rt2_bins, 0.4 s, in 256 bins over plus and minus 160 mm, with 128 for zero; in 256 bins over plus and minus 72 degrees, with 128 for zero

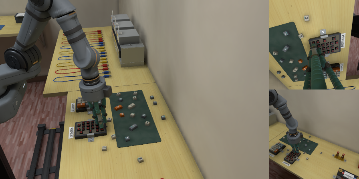R 473 -66 41, 8 -2 -100, -87 -49 -6, 20. Base. Camera 486 -831 687, 14 83 -54, 98 -17 -1

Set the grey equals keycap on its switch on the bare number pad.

0 128 128 127 127 127 128 194 128 128 128
